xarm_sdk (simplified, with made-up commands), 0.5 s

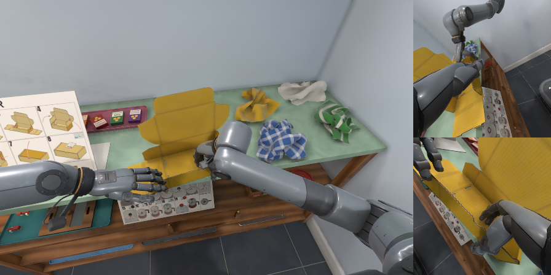R 488 -84 845, -15 0 -99, 91 39 -13, 60, tips 17 9 124, 27 85 125, 6 84 125, -16 86 121. L 408 134 876, 4 -18 -98, -20 96 -18, 17, tips 60 -98 80, 32 -132 108, 6 -132 117, -20 -130 110. Base. Camera 128 -15 1394, 67 -13 -73, -19 -98 0
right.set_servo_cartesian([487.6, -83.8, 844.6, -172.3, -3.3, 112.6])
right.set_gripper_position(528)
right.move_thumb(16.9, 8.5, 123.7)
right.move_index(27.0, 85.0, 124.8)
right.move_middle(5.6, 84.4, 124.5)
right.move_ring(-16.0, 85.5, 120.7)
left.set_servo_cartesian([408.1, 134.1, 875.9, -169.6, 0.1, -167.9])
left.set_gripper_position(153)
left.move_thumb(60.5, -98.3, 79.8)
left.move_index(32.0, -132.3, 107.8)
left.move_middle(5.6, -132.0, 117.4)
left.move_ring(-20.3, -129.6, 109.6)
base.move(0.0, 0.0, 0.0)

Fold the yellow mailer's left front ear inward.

right.set_servo_cartesian([487.0, -84.0, 842.1, -171.8, -3.5, 112.6])
right.set_gripper_position(536)
right.move_thumb(17.0, 8.6, 123.7)
right.move_index(27.3, 84.3, 125.3)
right.move_middle(5.6, 87.3, 125.5)
right.move_ring(-16.2, 85.7, 120.8)
left.set_servo_cartesian([408.6, 134.2, 875.9, -169.6, 0.1, -168.0])
left.set_gripper_position(0)
left.move_thumb(36.9, -78.0, 94.9)
left.move_index(29.8, -112.5, 119.9)
left.move_middle(5.6, -39.5, 67.7)
left.move_ring(-13.3, -37.0, 61.1)
